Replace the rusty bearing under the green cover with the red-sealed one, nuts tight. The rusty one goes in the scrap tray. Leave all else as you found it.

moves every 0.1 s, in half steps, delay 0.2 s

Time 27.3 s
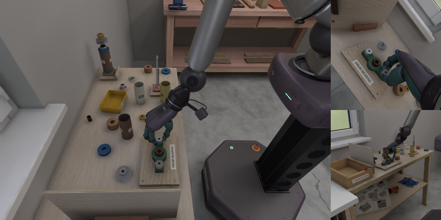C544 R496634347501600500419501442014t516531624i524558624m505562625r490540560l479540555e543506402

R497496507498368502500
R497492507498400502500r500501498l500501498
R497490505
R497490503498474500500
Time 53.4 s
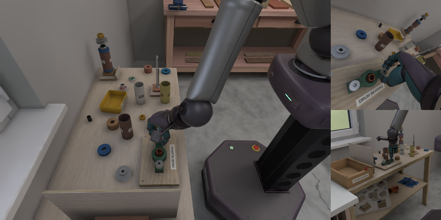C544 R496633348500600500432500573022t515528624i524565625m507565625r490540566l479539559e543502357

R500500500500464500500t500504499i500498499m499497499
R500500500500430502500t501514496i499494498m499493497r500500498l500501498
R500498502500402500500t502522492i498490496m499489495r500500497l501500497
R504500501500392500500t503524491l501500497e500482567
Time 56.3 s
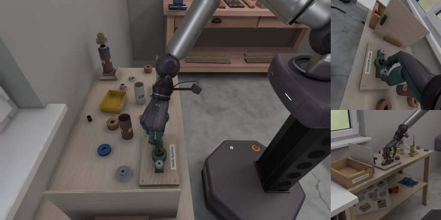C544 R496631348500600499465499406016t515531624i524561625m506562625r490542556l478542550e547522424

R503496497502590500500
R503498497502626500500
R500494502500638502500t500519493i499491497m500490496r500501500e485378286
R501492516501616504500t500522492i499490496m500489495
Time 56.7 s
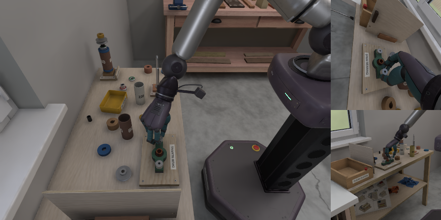C544 R496631347502600499435501424016t515531624i524561625m506562625r490542556l478542550e545509411

R507492531503584505500t501524491i498489496m500488495
R516496537503560503500
R522500538502548502500
R526504535502546500500t501521492i498491497m499489495
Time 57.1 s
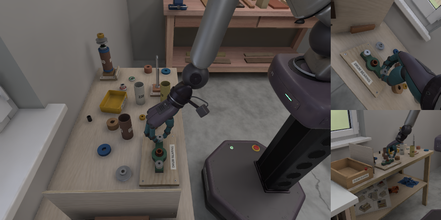C544 R497631349500600499405500469015t515531624i524561625m507562626r490543556l478542550e545498388

R526508535502546500500t501519494i498492498m499490496
R523514532502546500500t501516495i499493498m499491496
R520522528500544500500m500491496
R514530519500536500500
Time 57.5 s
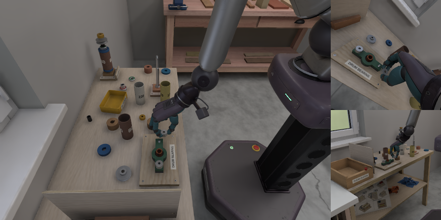C544 R501632355500600500400500494016t515531624i524561625m506563626r490543556l478542550e545497382

R509534512500528500500
R505534505
R503530503
hold
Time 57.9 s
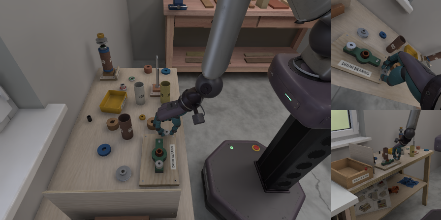C544 R502637357500600499401500511016t515531624i524561625m506563626r490543556l478542550e542501379

R502510502
hold
hold
hold
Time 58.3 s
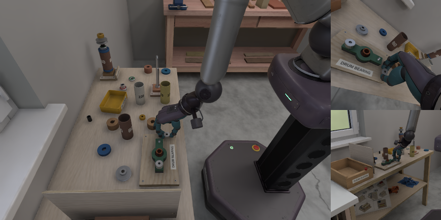C544 R502639357500600500401500513016t515531624i524561625m506562625r490543556l478542550e540503378

Rt500509498i499496499m500495499
R502496502t500501500i500500501m500500501
R502492502t500498500i500502500m500502500
R502484502t500496500i500504500m500504500
R502472502t500490499i500511499m500510499r500499502l500499501e516476501
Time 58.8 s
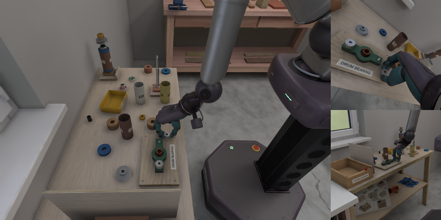C544 R502639357500600500401500513019t515529625i525562626m506564626r490543556l478542550e540503378

R500458500500502500500t500491500i500511500r500500504l501498505e526464497
R499444494500508500500t500495500i499507500r500499505l500498504
R497438484500518500500m500501500r500497505l501498506
R492444463500530502500r500497504
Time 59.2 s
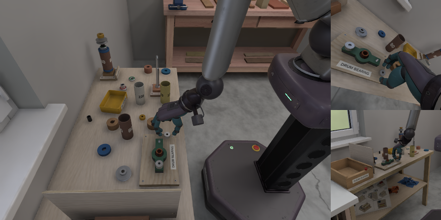C544 R502634357500600500401500514038t514520624i524573625m506573625r490543560l478540554e544498378

R490454441500538500500r500498503l501500504
R486470423500544500500r500500502l500500502
R486480413500546500500r500500502e510504414
R487490411500548500500l500500501
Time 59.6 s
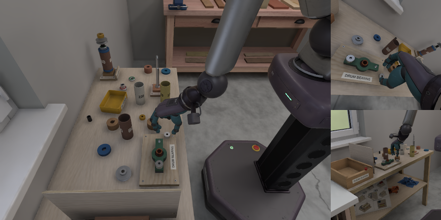C544 R500626350499600500405499531037t514520624i524573625m506573625r490540564l479539559e550492365

R487496411500550500500
R487504411500550500500r500501501
R488512415500548498500
R491528428500544498500
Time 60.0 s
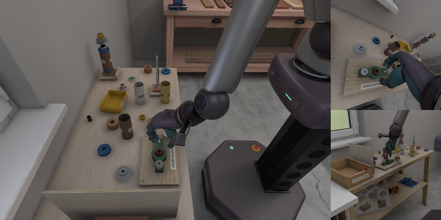C544 R498625336499600500417499555037t514520624i524573625m506573625r490540566l479539560e549495354

R495540448500538498500
R498544470500526500500
R499538486
R501524496
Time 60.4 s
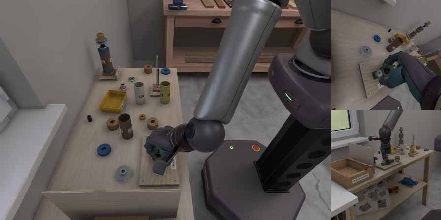C544 R496630326500600500430500572037t514520624i524573625m506573625r490540566l479539560e544504347

R502514500
hold
R500502502
hold
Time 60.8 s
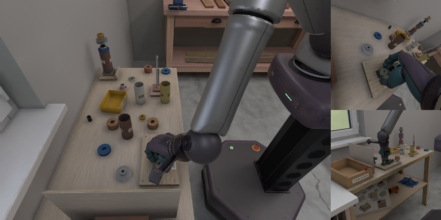C544 R496634325500600500432500573037t514520624i524573625m506573625r490540566l479539560e543507346

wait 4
Rt501505500i500495500m500495500
hold
Rt500505500i500495500m500495500
Rt500504500i500495500m500495500
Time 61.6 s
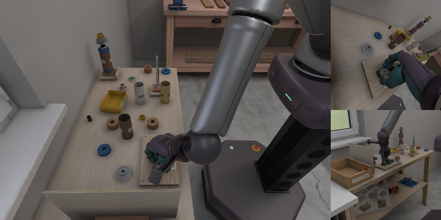C544 R496634325500600500432499573033t515523624i524571626m506570625r490540566l479539560e543507346

Rt500504500i500495500m500495500
Rt500504500i500495500m500495500
Rt500504500i500494500m500495500
Rt500504500i500494500m500500499
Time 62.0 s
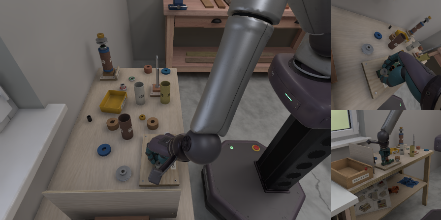C544 R496634325500600500432499573021t515528624i524564626m506565626r490540566l479539560e543507346

Rt500508498i499496499m500495498
Rt502524491i498489495m499488494r500500497l500500498
Rt503531487i497485494m499484493l501500497
Ri498485494r500500497
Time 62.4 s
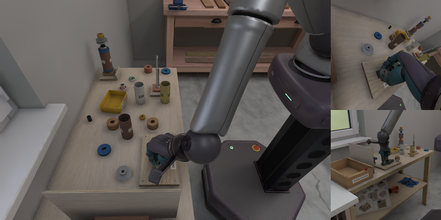C544 R496634325500600500432499573016t515531624i524562626m506563625r490541565l479539559e543507346

Ri497484494m500483493r500500497l501501497
R503498503r500500497
R503498503500490500500i497484494r500500497l500500498
R503500503500468500500r500500497l500500498
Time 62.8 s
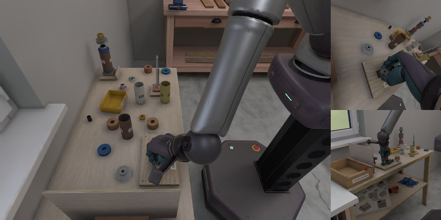C544 R496634325500600500432499573015t516532624i523561625m507563625r490540561l479540555e543507346

R500498502500438500500t503530487l500500498
R498498502498404500500t503531486i497484494m498483492r500501497l500501498
R500498502498384500500t503534484i497483493m498482491l500501498
R502500502500374500500t504538481i497482492m498481490e496474568
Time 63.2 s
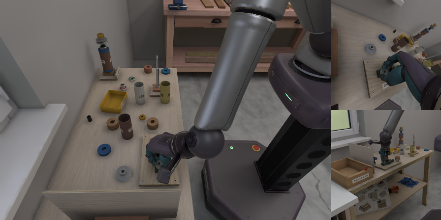C544 R496634325499600500415499553015t516531624i523560625m507562625r490541558l479540553e544504347

R505500503500384500500t505543477i497481491m499481490r499501499l500501499
R505498503500416500500l500501499
Rt504541478i497480491r499501499
Ri498478491r500502499
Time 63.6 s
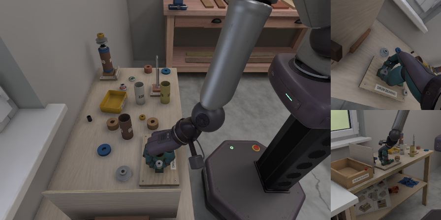C544 R496634325500600500400500493013t518532624i522561625m502559624r490542557l478542551e543501358

R501498504500494500500t501539479i499476490
hold
Rt500538479i494481491m504481490
Rt499537480i492490495m504478488
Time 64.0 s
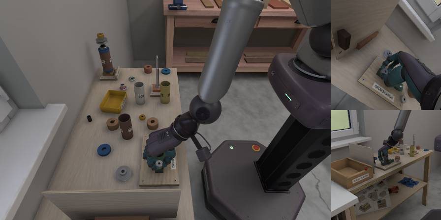C544 R497634325500600500401500484007t519535623i529553623m501560624r490543556l478542551e543501360

R495498505500482500500
R495498505500452500500t500536481i494485493m504477488
R495498507498428500500m501473486
R495498507498414500500
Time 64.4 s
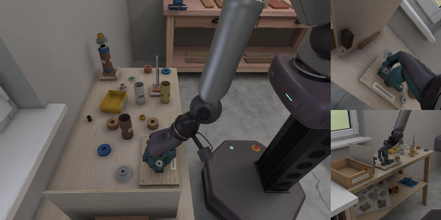C544 R497634324500600500403500476010t515535623i524555624m504565626r490543556l478542551e542501363

R494498509498428500500
R492498510500454502500
hold
hold
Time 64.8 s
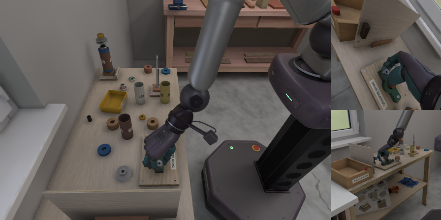C544 R497634324501600500420500440010t514534623i523555624m502564626r490543556l478542551e539505380

Ri498487494m502473485
hold
Rt501527488i498491496m502479490
R488496509t500509497i498498499m499493497
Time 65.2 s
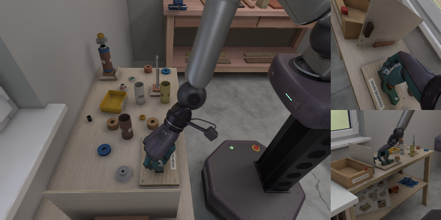C544 R497634325500600500422500437010t514534623i524554623m505565626r490543556l478542551e539505381

R482496512498504500500t501499500i500502500m498500500
R470492521498516500500t501497500i500504501m499502500
R458492525498530500500t500495500i500506501m499505500
R448492525500542502500t498489500i498513501m500511500r500499502l500500503
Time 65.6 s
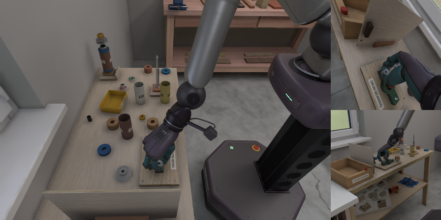C544 R497634325501600500422500438016t517530624i525559624m504565626r490543556l478542551e539506382

R450494515500544502500t498491500i498513500m501506500r500498506l501498505e504488434
R467496491500540502500t500494500i499510500m502502499r500498504l501497505e507488417
R482496475500536502500t500499500i500503500m502499499r500498506l501498504e510490414
R494496473500526500500r500499505l500500503
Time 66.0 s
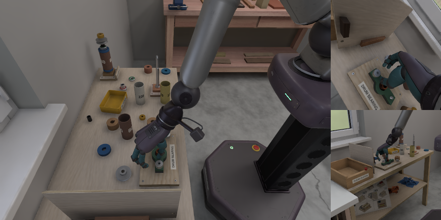C544 R489633328500600499410500457038t514520624i523573625m504573626r490541560l479540555e539504374

R495496478500518500500m501500500l500500502
R498496482500512500500t505503500l500500502
R501498484500510500500t508504501r500500501
R504498483500508500500t510503501
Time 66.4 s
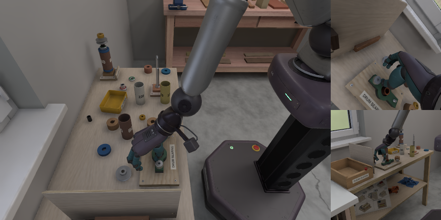C544 R487633325500600500405500468038t508519624i523573625m506573625r490540565l478539559e541503364

R509498484500508500500t511501501
R513498483500508500500t512499501
R516500486500510498500t512495501
R517500492500510498500t508492501
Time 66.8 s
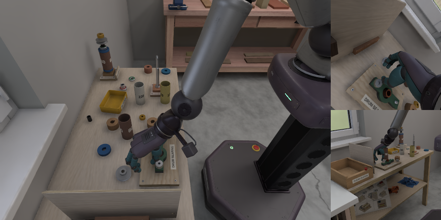C544 R487633322499600500404499472029t515528623i523573625m506573625r490540566l478539559e542502359

R516500499500508500500t504491501
R517500503500508500500t500490501
R515500505500508500500t498492501
R514500507500508500500t495493501
